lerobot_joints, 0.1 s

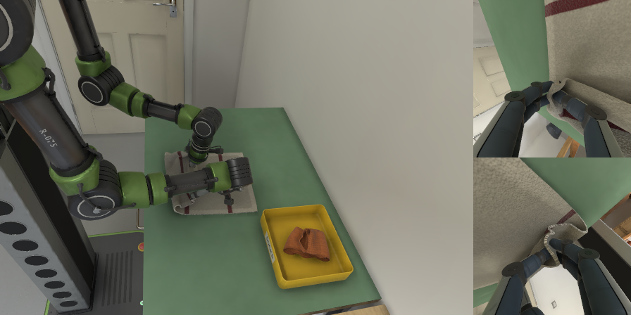R joints -11 3 84 37 -86 165, 368 -47 894, -67 23 -71, -65 -65 40, 0, tips 0 -5 145, 12 4 147, -12 5 147. L joints -30 0 92 5 -102 116, 381 123 897, -10 64 -76, -17 -76 -62, 0, tips 0 8 144, 12 -5 147, -12 -6 146. Torso joints 768. Base. Camera 290 -653 1664, 23 68 -70, 97 -21 12
{"right_j1.pos": -11.0, "right_j2.pos": 3.0, "right_j3.pos": 83.8, "right_j4.pos": 37.2, "right_j5.pos": -86.2, "right_j6.pos": 165.1, "right_grip.pos": 0, "right_thumb_x.pos": 0.0, "right_thumb_y.pos": -5.0, "right_thumb_z.pos": 145.1, "right_index_x.pos": 11.5, "right_index_y.pos": 4.2, "right_index_z.pos": 146.5, "right_middle_x.pos": -11.5, "right_middle_y.pos": 4.8, "right_middle_z.pos": 147.3, "left_j1.pos": -29.5, "left_j2.pos": 0.2, "left_j3.pos": 92.1, "left_j4.pos": 5.1, "left_j5.pos": -101.6, "left_j6.pos": 116.0, "left_grip.pos": 0, "left_thumb_x.pos": 0.0, "left_thumb_y.pos": 7.9, "left_thumb_z.pos": 143.6, "left_index_x.pos": 11.5, "left_index_y.pos": -4.8, "left_index_z.pos": 146.7, "left_middle_x.pos": -11.5, "left_middle_y.pos": -6.5, "left_middle_z.pos": 146.0, "t1.pos": 768.1, "forward.pos": 0.0, "left.pos": 0.0, "turn_left.pos": 0.0}

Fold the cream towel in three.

{"right_j1.pos": -10.9, "right_j2.pos": 3.0, "right_j3.pos": 83.7, "right_j4.pos": 37.1, "right_j5.pos": -86.3, "right_j6.pos": 164.9, "right_grip.pos": 0, "right_thumb_x.pos": 0.0, "right_thumb_y.pos": 26.5, "right_thumb_z.pos": 123.7, "right_index_x.pos": 11.5, "right_index_y.pos": -20.6, "right_index_z.pos": 131.6, "right_middle_x.pos": -11.5, "right_middle_y.pos": -21.8, "right_middle_z.pos": 132.0, "left_j1.pos": -29.2, "left_j2.pos": 0.0, "left_j3.pos": 91.9, "left_j4.pos": 5.0, "left_j5.pos": -101.3, "left_j6.pos": 115.7, "left_grip.pos": 0, "left_thumb_x.pos": 0.0, "left_thumb_y.pos": -20.6, "left_thumb_z.pos": 125.7, "left_index_x.pos": 11.5, "left_index_y.pos": 19.5, "left_index_z.pos": 132.4, "left_middle_x.pos": -11.5, "left_middle_y.pos": 16.2, "left_middle_z.pos": 132.4, "t1.pos": 768.1, "forward.pos": -0.1, "left.pos": -0.2, "turn_left.pos": 0.0}
